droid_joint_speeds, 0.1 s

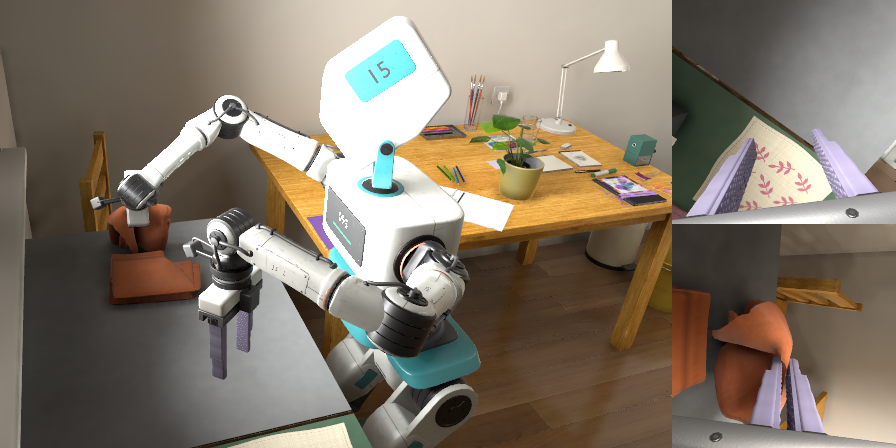R joints 118 27 -134 79 -98 106 43, 528 -429 929, -7 -81 -58, -5 -58 81, 7. L joints 118 46 -98 98 111 -99 7, 448 229 958, 0 0 -100, -71 -70 0, 69. Torso joints 234. Base. Camera 670 1104 1739, -36 -79 -49, -92 37 8

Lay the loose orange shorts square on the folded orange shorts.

[-0.10, -0.18, 0.08, -0.04, 0.09, 0.07, 0.15, 0.96, 0.00, 0.00, 0.00, 0.00, 0.00, 0.00, 0.00, 0.46, 0.000, 0.000, 0.000, 0.00]
